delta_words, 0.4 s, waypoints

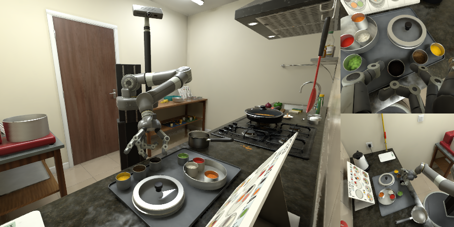R -73 337 691, 23 76 -61, -93 -3 -37, 67, tips 0 -46 176, 30 126 155, 0 44 178, -30 -25 119. Camera 419, 0 22 98, 100 0 0

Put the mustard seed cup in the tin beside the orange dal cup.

R down 33 tipaway 0 close 1t500500500m500500500r500500500
